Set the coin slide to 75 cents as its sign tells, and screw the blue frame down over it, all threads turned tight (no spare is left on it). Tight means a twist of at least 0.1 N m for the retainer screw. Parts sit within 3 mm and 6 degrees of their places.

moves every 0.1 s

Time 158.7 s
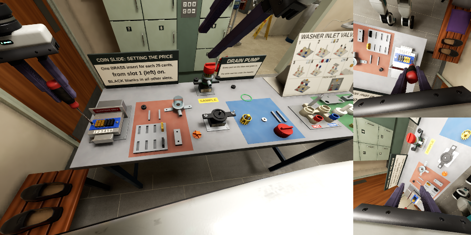C551 R518529330457580542533557425054e611514296 L414564321500600500411499454028e381511256 E487552

L500496500500478500500
L500497500501453500500
L500499500501443500500e501493497
L501500500500441500500
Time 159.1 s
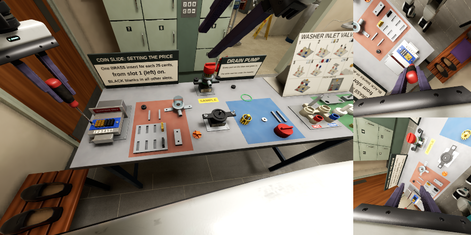C551 R518529330457580542533557425054e611513296 L415563321499600500460500408028e381510256 E487552

L501499500500441499500
L500500500501441500500
L500500500501440500500e502491498
L500500501500440500500
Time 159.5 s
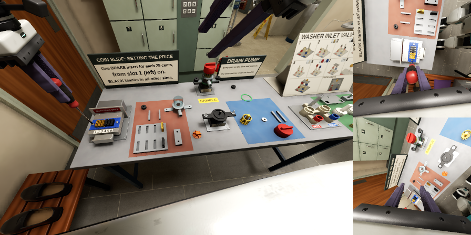C551 R518529330457580542533557425054e611514296 L415563322500600500546500411028e382507255 E487552

L500499501500441500500
L500500500500441500500
L500500500501441500500e502492497
L500499501501441500500
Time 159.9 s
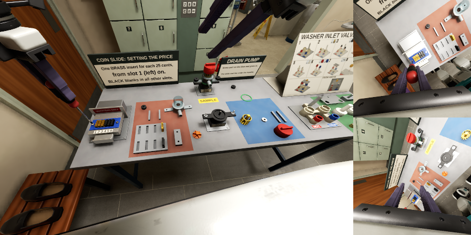C551 R518529330457580542533557425054e611514296 L415563322500600500598500480028e383504254 E487552

L500499500500440500500
L500500500500440500500e504492498
L499500500500441500500
L499499500500441500500
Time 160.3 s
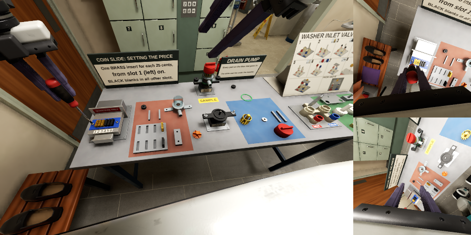C551 R518529331457580542533557425054e611514296 L414563322500600500577500563028e384501253 E487552

L500500500500440500500e504490498
L500500500500440500500
L500500500500441501500
L500500499500441500500
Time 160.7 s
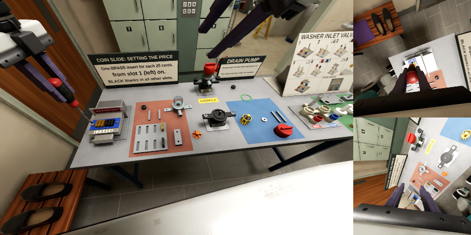C551 R518529330457580542533557425054e611514296 L414563322500600500499500600028e386497252 E487552

L499500499500440500500e506489496
L499499500500444500500
L500500500500465500500
L501502500
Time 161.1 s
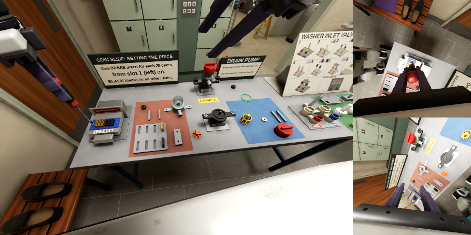C551 R518529330457580542533557425054e611514296 L414563322500600500439500579028e388493251 E487552

L500505500
L499506500500500500500
L500505500
hold
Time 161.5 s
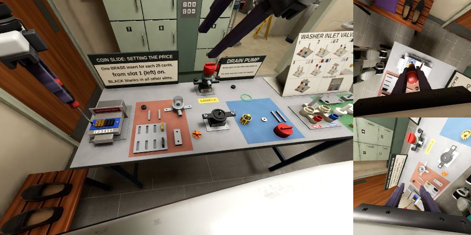C551 R518529331457580542533557425054e611514296 L414564322500600500439500579028e388494252 E487552

hold
L500506501500525500500
L500506501500550500500
L499505501500559499500
